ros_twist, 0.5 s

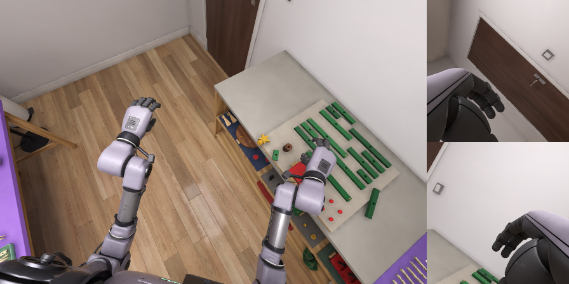R 503 -297 271, 63 -9 -77, 71 -34 61, 53, tips 15 13 124, 24 81 125, 5 81 125, -11 40 66, -27 38 60. L 478 295 345, 69 8 -72, -73 12 -67, 42, tips 15 -18 124, 23 -76 125, 5 -75 125, -13 -76 122, -34 -76 109. Base. Head 13 69. Camera 214 13 882, 35 8 -93, 23 -97 0

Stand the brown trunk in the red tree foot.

right_twist: {linear: {x: 0.038, y: -0.003, z: -0.106}, angular: {x: 0.45, y: 0.03, z: -0.52}}
right_gripper: {position: 0.053}
right_thumb: {thumb_x: 0.000, thumb_y: 0.000, thumb_z: 0.000}
right_index: {index_x: 0.000, index_y: 0.000, index_z: 0.000}
right_middle: {middle_x: 0.000, middle_y: 0.000, middle_z: 0.000}
right_ring: {ring_x: 0.000, ring_y: 0.000, ring_z: 0.000}
right_little: {little_x: 0.000, little_y: 0.000, little_z: 0.000}
left_twist: {linear: {x: 0.000, y: 0.000, z: 0.000}, angular: {x: 0.00, y: 0.00, z: 0.00}}
left_gripper: {position: 0.042}
left_thumb: {thumb_x: 0.000, thumb_y: 0.000, thumb_z: 0.000}
left_index: {index_x: 0.000, index_y: 0.000, index_z: 0.000}
left_middle: {middle_x: 0.000, middle_y: 0.000, middle_z: 0.000}
left_ring: {ring_x: 0.000, ring_y: 0.000, ring_z: 0.000}
left_little: {little_x: 0.000, little_y: 0.000, little_z: 0.000}
cmd_vel: {linear: {x: 0.000, y: 0.000}, angular: {z: 0.000}}
head: {pan: 0.00, tilt: 0.00}
